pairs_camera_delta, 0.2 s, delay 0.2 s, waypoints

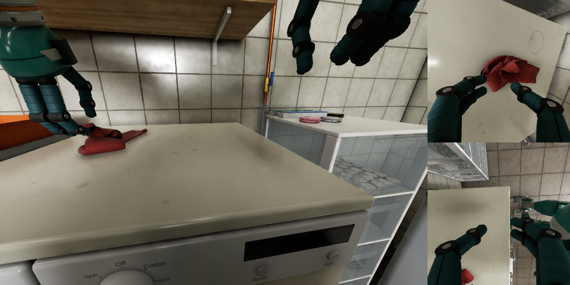R 124 -98 157, 0 95 31, 17 31 -94, 40, tips 0 -29 146, 12 28 146, -12 28 146. L -258 -45 280, -8 71 70, -16 -70 69, 40, tips 0 29 145, 12 -28 146, -12 -28 147. Base. Head -10 18. Camera 120, 0 -95 -31

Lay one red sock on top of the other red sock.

R: position x=+0 y=-1 z=+0 rotation rx=-0.6 ry=+0.4 rz=+0.1 grip=+1 thumb thumb_x=+0 thumb_y=+0 thumb_z=+0 index index_x=+0 index_y=+0 index_z=+0 middle middle_x=+0 middle_y=+0 middle_z=+0 | L: position x=+0 y=-37 z=+57 rotation rx=-2.2 ry=+3.7 rz=+2.3 grip=+1 thumb thumb_x=+0 thumb_y=+1 thumb_z=+0 index index_x=+0 index_y=-1 index_z=+0 middle middle_x=+0 middle_y=+0 middle_z=+0 | base forward=+0 left=+0 turn_left=+0.0
